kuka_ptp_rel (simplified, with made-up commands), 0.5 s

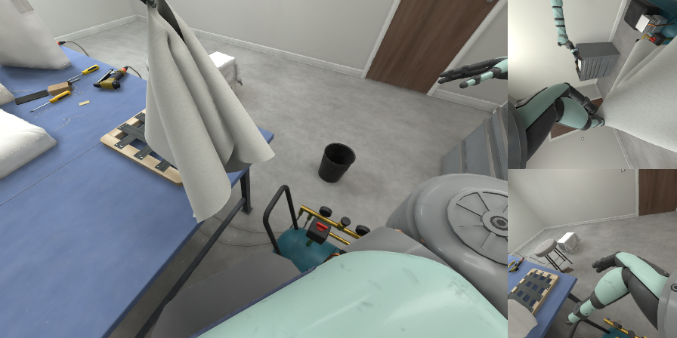R joints 88 146 -99 96 -45 62 -173, 247 -605 520, 53 71 -47, 66 -69 -29, 81, tips 13 -10 103, 18 89 104, 3 90 105. L joints 105 38 -59 66 -80 74 77, 527 -55 653, 62 -35 -70, 51 86 3, 0, tips 13 -30 106, 18 -41 105, 3 -43 106. Torso joints 438. Head -25 52. Camera 61 -35 732, 56 -26 -79, -42 -91 0

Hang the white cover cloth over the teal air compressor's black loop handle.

R: PTP_REL {A1 -0.02, A2 0.08, A3 0.05, A4 0.08, A5 -0.01, A6 0.00, A7 0.02}
L: PTP_REL {A1 4.09, A2 -16.38, A3 0.36, A4 -12.30, A5 2.03, A6 -0.01, A7 -12.77}
